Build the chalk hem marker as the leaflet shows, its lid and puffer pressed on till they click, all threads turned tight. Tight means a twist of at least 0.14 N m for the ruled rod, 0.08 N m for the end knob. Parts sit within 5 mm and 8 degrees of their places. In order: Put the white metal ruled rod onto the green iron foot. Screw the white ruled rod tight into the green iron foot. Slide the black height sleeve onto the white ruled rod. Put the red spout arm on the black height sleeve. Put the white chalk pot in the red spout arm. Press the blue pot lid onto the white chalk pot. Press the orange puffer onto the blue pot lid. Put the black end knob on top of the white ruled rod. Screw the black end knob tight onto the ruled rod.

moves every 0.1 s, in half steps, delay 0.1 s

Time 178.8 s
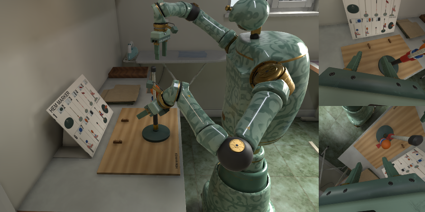C529 R502581517499600499450499414059e546535574 L480620447436564542555501583057e548602362

hold
hold
hold
hold
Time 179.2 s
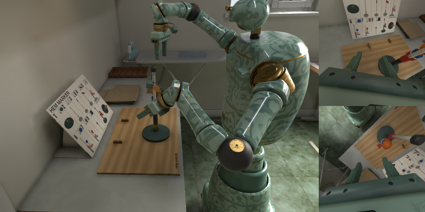C529 R502581518500600499450500414059e546535574 L480620447436564542555501583057e548602362

hold
hold
hold
hold
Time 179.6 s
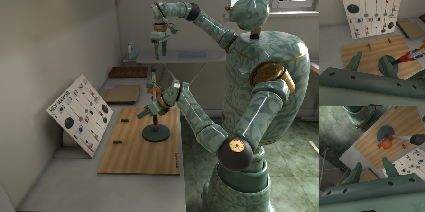C529 R502581518500600500450500414059e546535574 L480620447436564542555501583057e548602362

done
